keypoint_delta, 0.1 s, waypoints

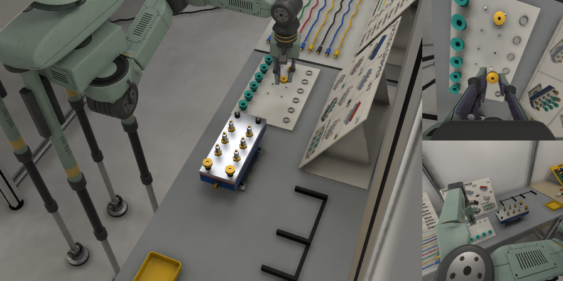R 139 1094 1197, 0 100 0, 98 0 -18, 23. Base. Camera 2029, -6 75 66, 100 8 0

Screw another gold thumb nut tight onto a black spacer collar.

R495495489513500491486500508 B500500500
